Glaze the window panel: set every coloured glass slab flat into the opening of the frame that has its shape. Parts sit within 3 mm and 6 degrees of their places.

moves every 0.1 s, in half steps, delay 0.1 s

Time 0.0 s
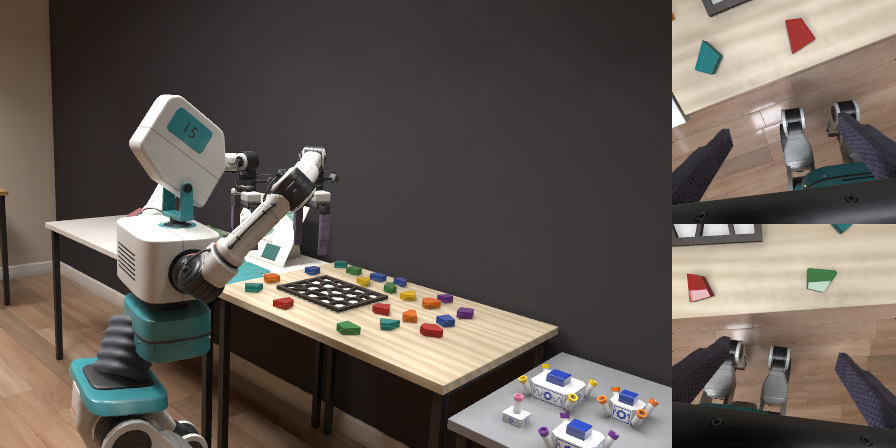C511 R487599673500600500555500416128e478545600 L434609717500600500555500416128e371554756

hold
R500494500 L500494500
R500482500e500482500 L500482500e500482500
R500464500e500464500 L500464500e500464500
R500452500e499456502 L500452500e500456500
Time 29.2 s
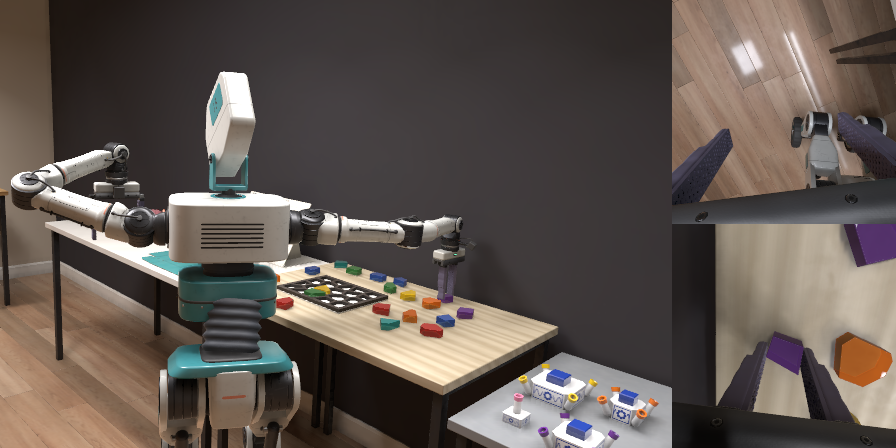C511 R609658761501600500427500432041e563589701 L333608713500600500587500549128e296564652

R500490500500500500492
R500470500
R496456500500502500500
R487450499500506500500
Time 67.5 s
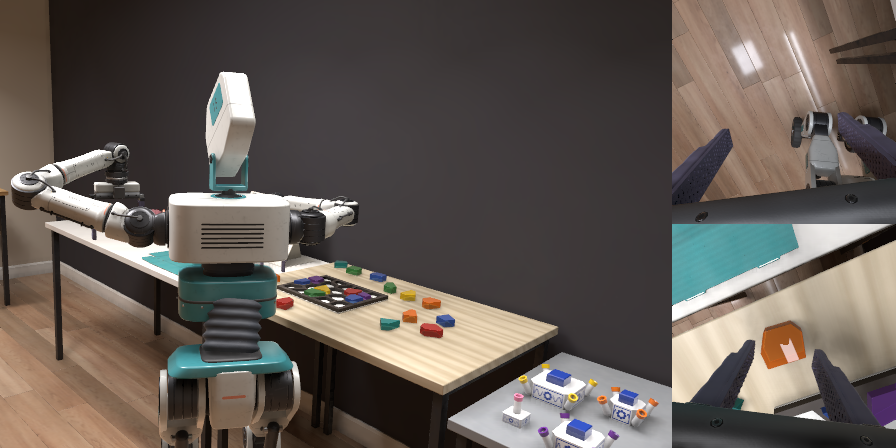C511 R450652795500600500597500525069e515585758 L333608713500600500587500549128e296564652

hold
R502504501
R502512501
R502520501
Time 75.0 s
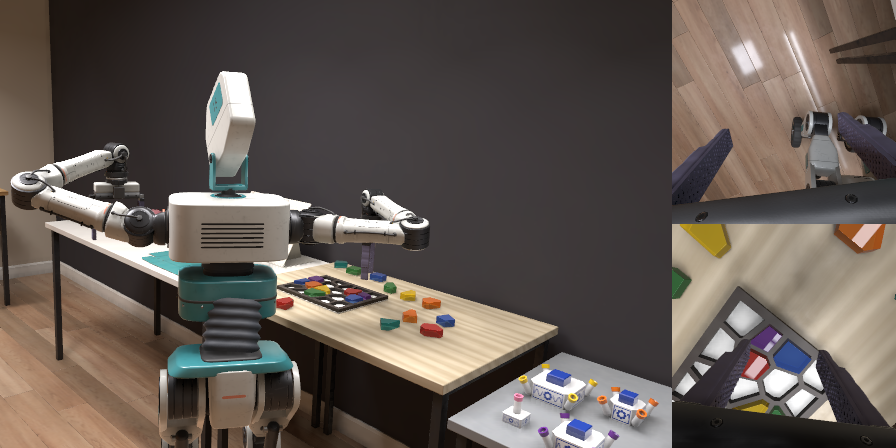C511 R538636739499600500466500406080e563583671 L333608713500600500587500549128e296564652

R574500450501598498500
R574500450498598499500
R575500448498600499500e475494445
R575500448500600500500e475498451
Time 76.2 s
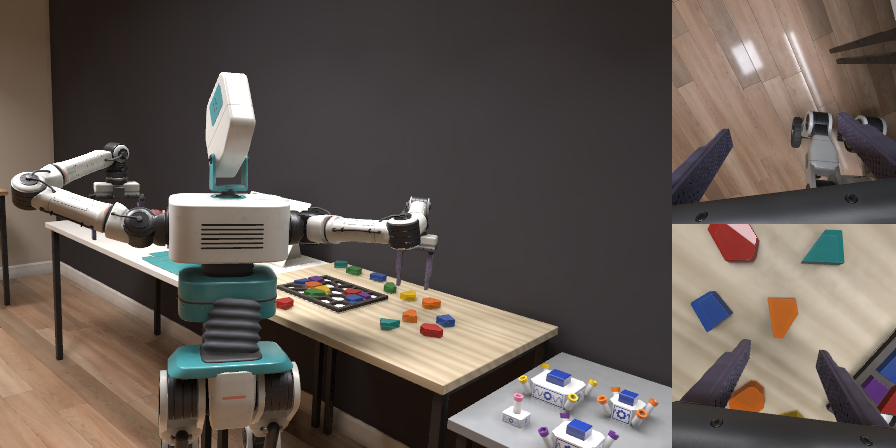C511 R571636716499600500405499531080e552577644 L333608713500600500587500549128e296564652

B499500499
B491500495
B476500487
B461501478
R502500494 B452501473
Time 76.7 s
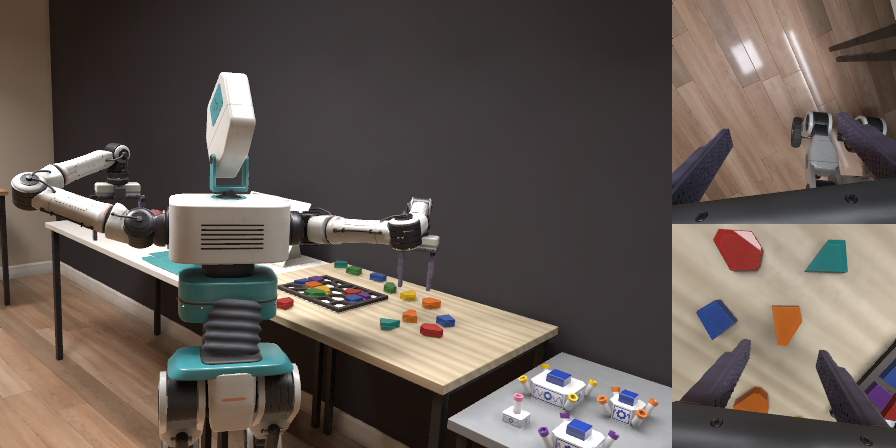C511 R573636710500600499405500532080e553577638 L335608711500600500588500548128e297564650

R502498496 B452501473
R500500500500502500500 B460501477
R499500502 B474501485
R498500506
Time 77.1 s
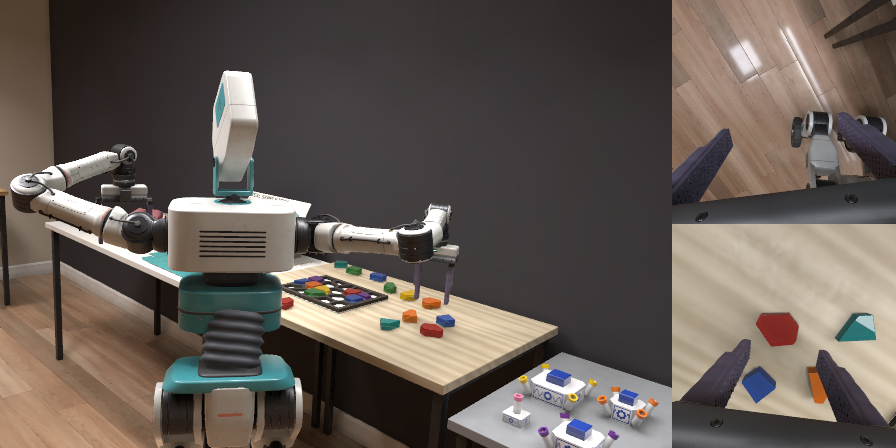C511 R582636678500600500408499540080e555577609 L345607698500600500591500541128e301564642

hold
hold
hold
hold
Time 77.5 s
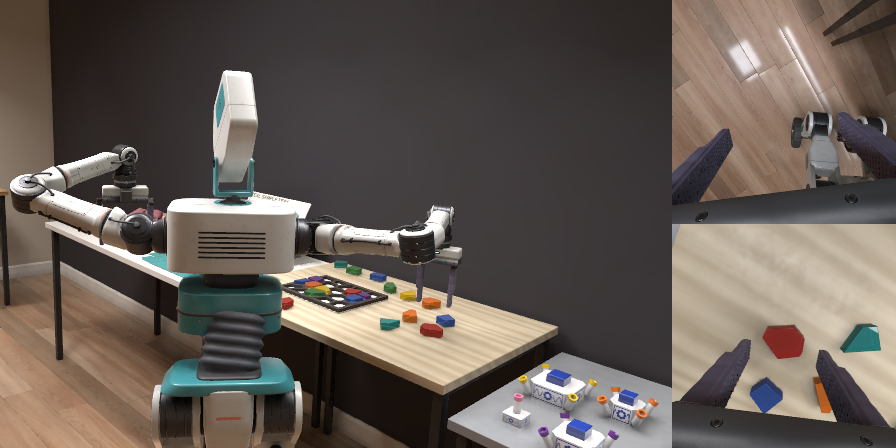C511 R582636676500600500409500541080e555577606 L345608698500600500592500540128e302564641

hold
hold
R499504502
R499524502
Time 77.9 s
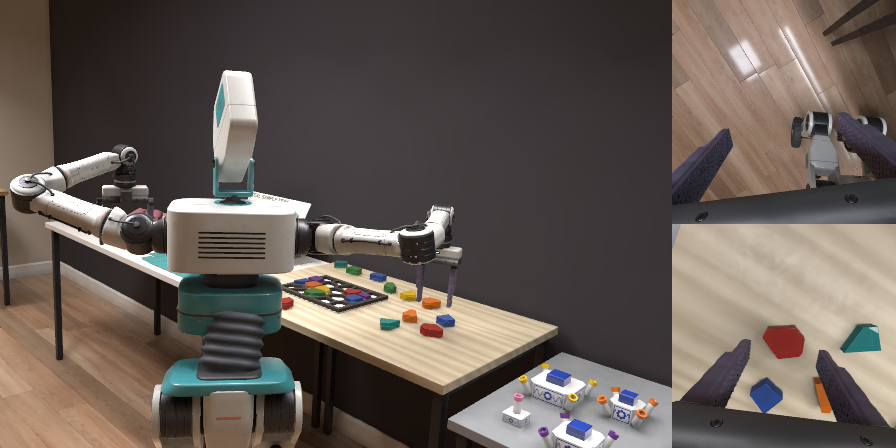C511 R582637675500600500409500541080e555577606 L346608697500600500592500540128e302564641

R499548502
R499568502
R499576502e501520498
R499550502e501518498
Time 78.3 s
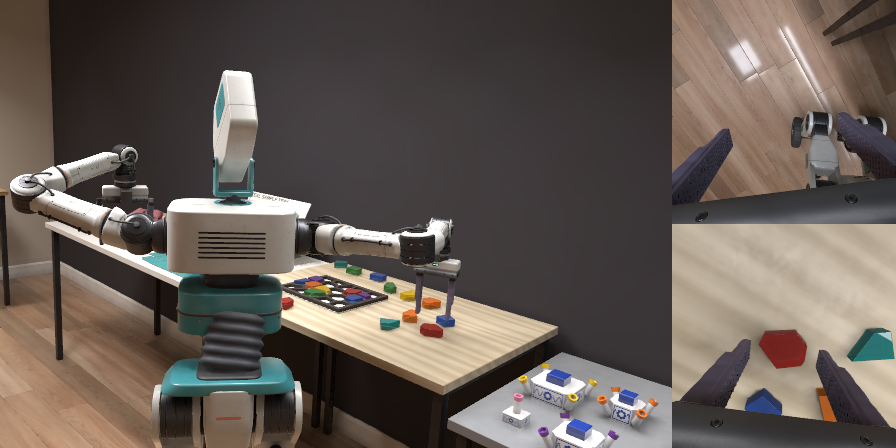C511 R582648676500600500409500541080e555578606 L346608697500600500592500540128e302564641

R500516500
hold
hold
R502506501501498498500
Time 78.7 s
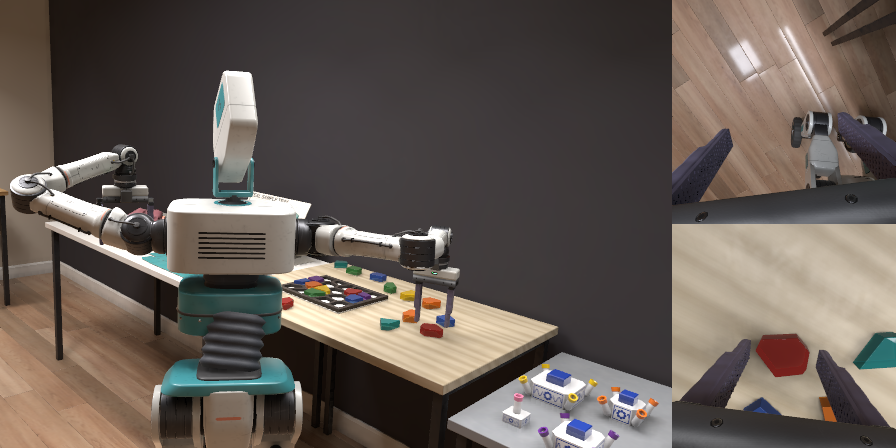C511 R582652676500600500409500541080e556581606 L346608697500600500592500540128e302564641

R502514501
R503520499
R500522500
R500518500
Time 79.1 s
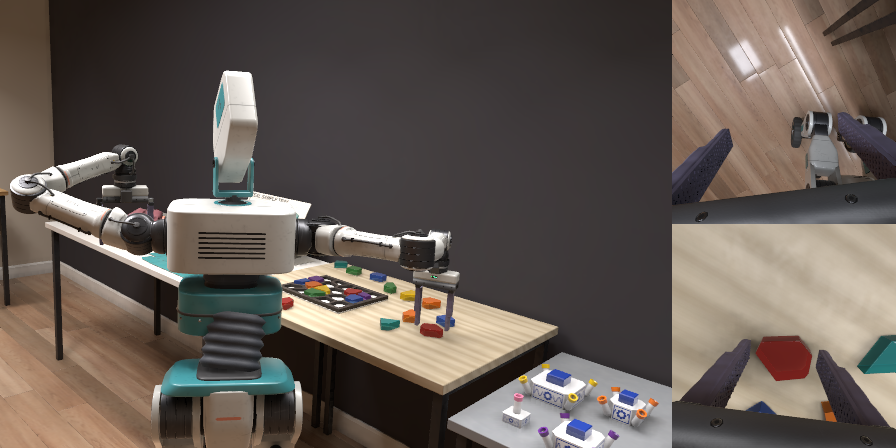C511 R582656676500600500408500540080e556581606 L346608697500600500592500540128e302564641

R500512500
hold
hold
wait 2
R500500500500498500482
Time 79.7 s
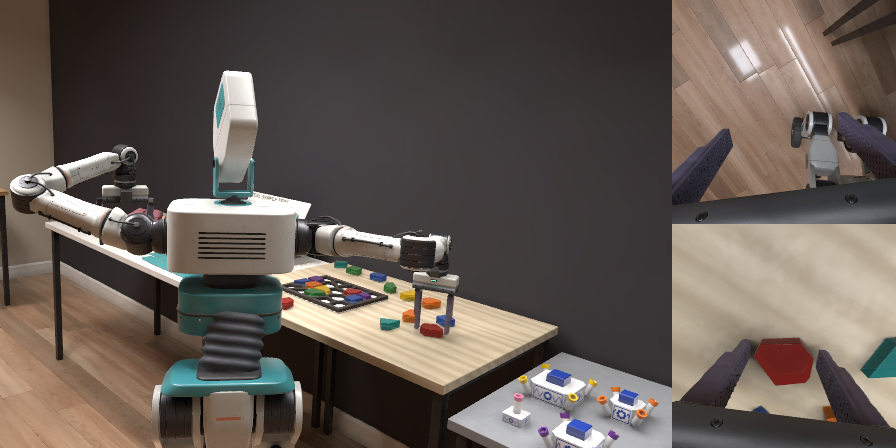C511 R582658676500600500408500540080e556582606 L346608697500600500592500540128e302564641

hold
R500500500500500500500
hold
hold
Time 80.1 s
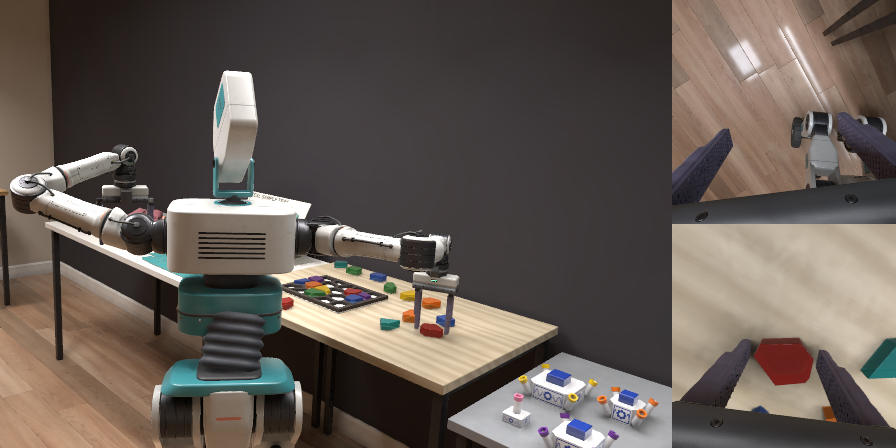C511 R582658676500600500408500540069e556581606 L346608697500600500592500540128e302564641

hold
R500496500
R500480500500500500492
R500460500e497496497
R496452505499496502500
